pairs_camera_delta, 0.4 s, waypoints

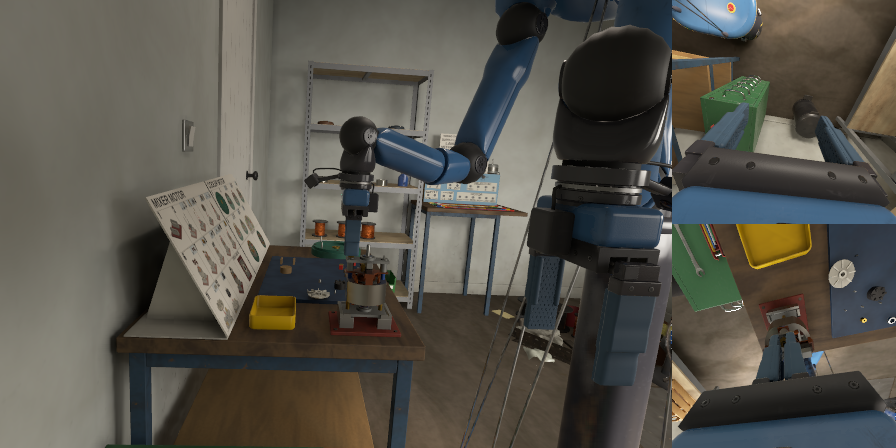R 31 50 858, -6 98 17, -1 -17 99, 9. L 209 102 376, -6 98 16, 7 17 -98, 94. Base. Camera 350, 6 -98 -16

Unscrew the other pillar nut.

R: position x=+0 y=+0 z=+0 rotation rx=+1.2 ry=-22.0 rz=-3.7 grip=+15 | L: position x=+0 y=+0 z=+0 | base forward=+0 left=+0 turn_left=+0.0
